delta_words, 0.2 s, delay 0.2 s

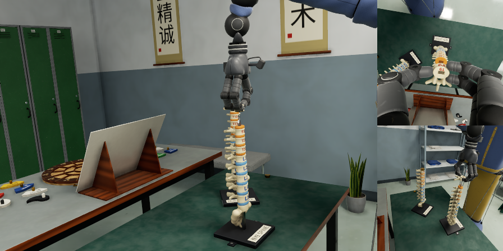R 154 160 1110, -1 100 1, -54 0 -84, 25, tips 0 -25 158, 15 22 160, -15 23 160. Base. Camera 596, -1 18 98, 100 7 0

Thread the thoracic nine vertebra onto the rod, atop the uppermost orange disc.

R left 2 down 9 tipnear 2 ccw 1 close 15t500503499i500496499m500496499 B500500500
